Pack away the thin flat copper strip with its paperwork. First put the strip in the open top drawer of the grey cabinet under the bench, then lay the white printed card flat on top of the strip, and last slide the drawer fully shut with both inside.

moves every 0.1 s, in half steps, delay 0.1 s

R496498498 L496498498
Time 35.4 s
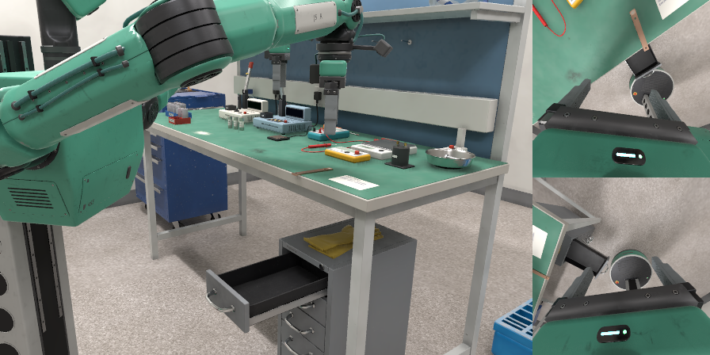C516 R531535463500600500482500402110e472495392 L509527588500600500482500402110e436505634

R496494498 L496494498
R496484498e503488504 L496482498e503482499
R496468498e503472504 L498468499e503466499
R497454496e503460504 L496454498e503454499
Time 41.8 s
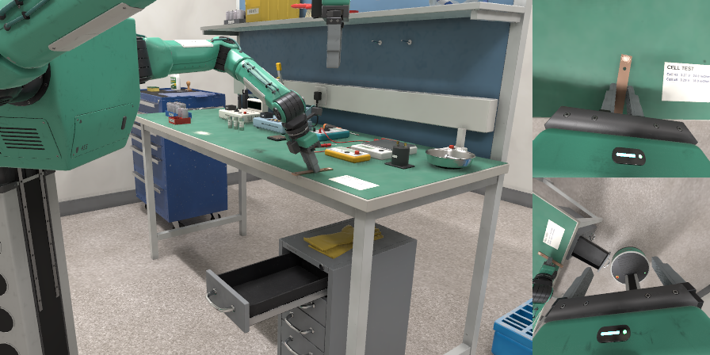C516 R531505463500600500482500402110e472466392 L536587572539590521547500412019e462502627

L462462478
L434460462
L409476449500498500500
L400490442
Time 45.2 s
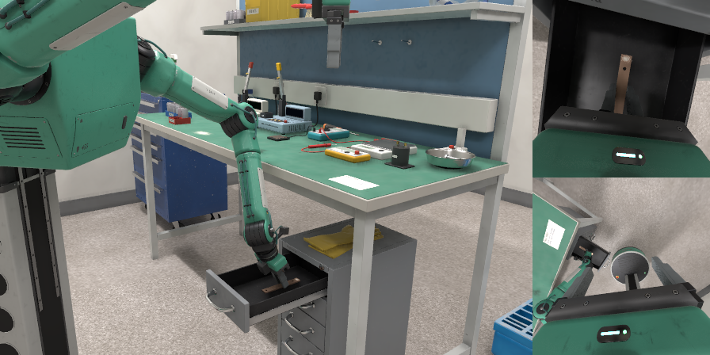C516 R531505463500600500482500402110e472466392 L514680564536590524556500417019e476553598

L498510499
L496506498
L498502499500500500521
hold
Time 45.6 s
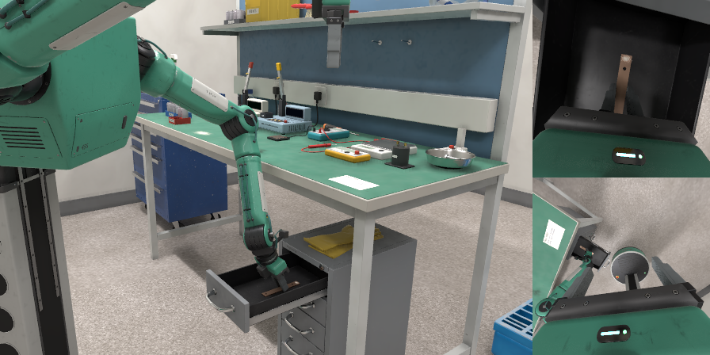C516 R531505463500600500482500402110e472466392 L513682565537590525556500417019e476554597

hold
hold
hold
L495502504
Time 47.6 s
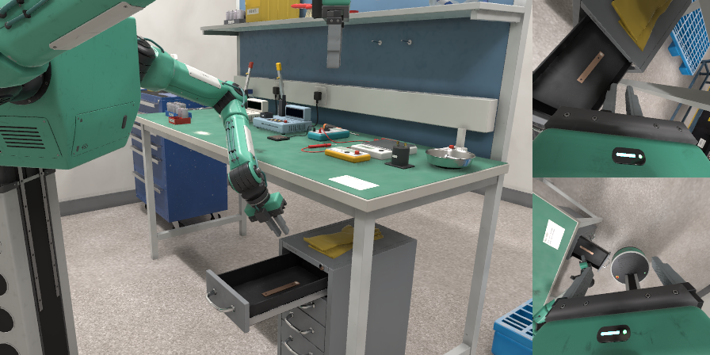C516 R531505463500600500482500402110e472466392 L513627549552583520582458462017e467538617

L518394469484472483500e476530503
L521392468484472483497e485534494
L524392467484474483500e492540485
L526394466485474486500e498550474
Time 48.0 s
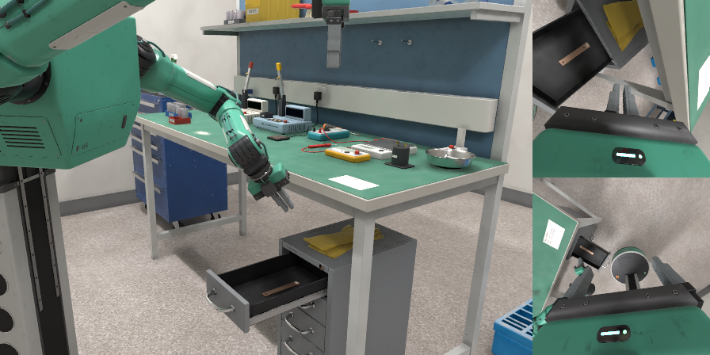C516 R531505463500600500482500402110e472465392 L517604543558579521582444485008e461543619

L528394467485474486500e504558462
L533396470486476484492e511560452
L551408479486476484500e525540452
L572426492487476486500e529530452
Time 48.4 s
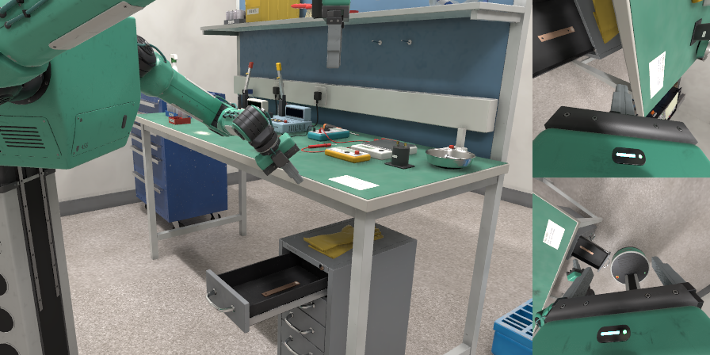C516 R531505463500600500482500402110e472465392 L524582537562575523576435506000e462553612

L593454507489478487500e518536455
L601484518489484490500e506544458
L603504528493488492500e501540462
L599512531495490493500e501540458
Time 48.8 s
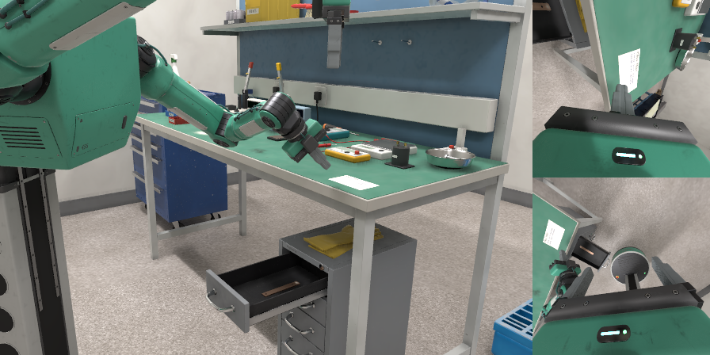C516 R531505463500600500482500402110e472466392 L544575539564572526569431522000e466561603

L583514527496492494500e505528464
L560510519498496495500
R496498498 L531504509
hold
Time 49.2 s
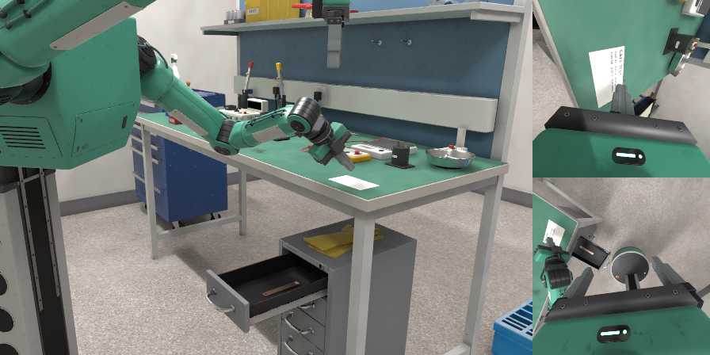C516 R531505463500600500482500402110e472465392 L560577545565571528565429527000e466566597

hold
L496498498500500500500
L501500498
L508514502e494518486
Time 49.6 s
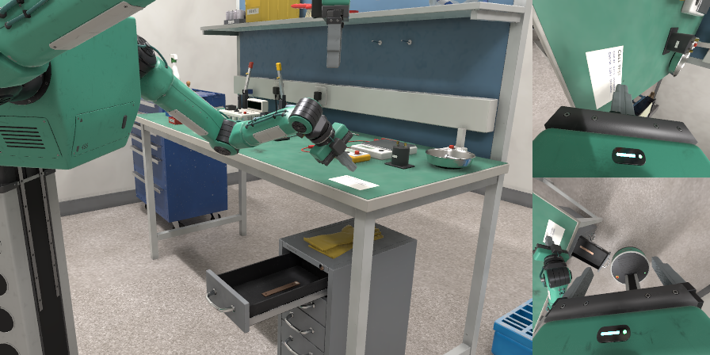C516 R531505463500600500482500402110e472465392 L560578545565570528565429527000e467566597

L512528506e487530477
L512534508e487526482
L508528506e493514492
L503524504e496508495
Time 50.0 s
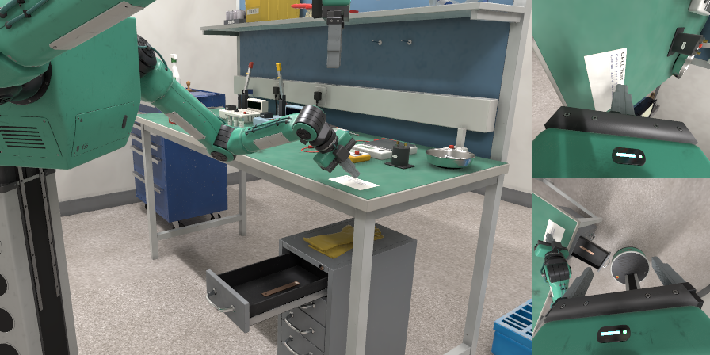C516 R531505463500600500482500402110e472465392 L563583546565571528565429527000e464570594

L496518498
L482508486e490520484
L465508475e482534473
L452508466
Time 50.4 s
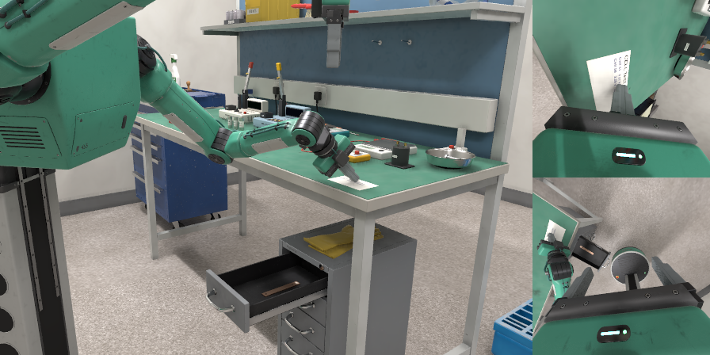C516 R531505463500600500482500402110e472465392 L562586545566569528564428527000e463572593

L447508464
L449508465e480530474
L454508467e478538464
L464508475498498504500e483528471
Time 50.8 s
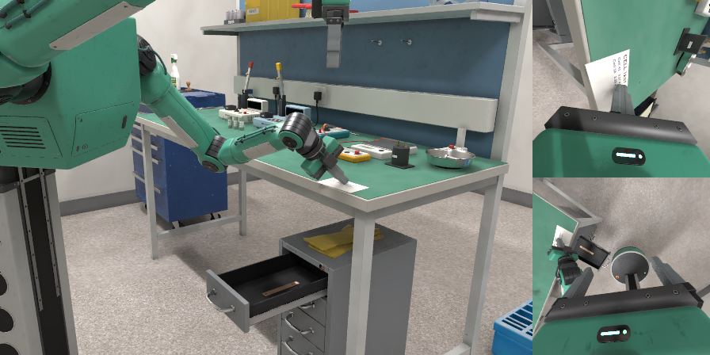C516 R531505463500600500482500402110e472465392 L554586540567569528563427526000e458578589

L473506479
L480492485
L486478488496502503510
L481470484499500493500e494514481
